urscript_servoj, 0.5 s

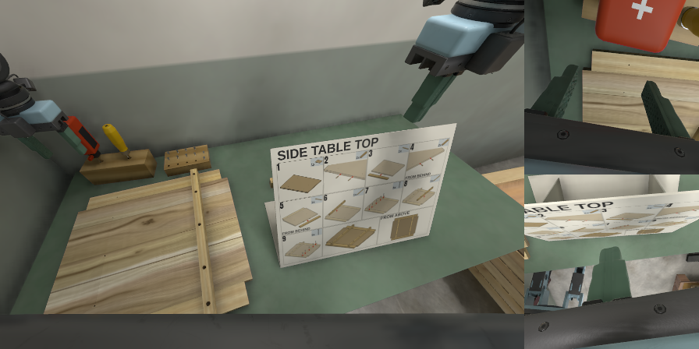R joints 143 48 -89 103 -68 106 -142, 463 -247 344, 1 0 -100, 34 -94 0, 0. L joints 141 60 -120 74 104 -85 20, 548 501 183, -1 0 -100, 17 -98 0, 70. Torso joints 405. Base. Head 0 50. Camera 191 -1 515, 64 0 -77, 0 -100 0
servoj([2.5033, 0.8370, -1.5509, 1.7917, -1.1868, 1.8459, -2.4826]) # right
rq_move(255) # right
servoj([2.4652, 1.0479, -2.0989, 1.2924, 1.8169, -1.4898, 0.3521]) # left
rq_move(92) # left
set_torso([0.405])
set_base([0.000, 0.000, 0.0000])
set_head([-0.0013, 0.8735])

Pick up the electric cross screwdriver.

servoj([2.5003, 0.8380, -1.5525, 1.7896, -1.1889, 1.8448, -2.4861]) # right
rq_move(254) # right
servoj([2.3914, 0.9581, -2.0744, 1.1123, 1.8553, -1.4819, 0.2654]) # left
set_base([0.000, 0.000, 0.0002])
set_head([0.0003, 0.8726])
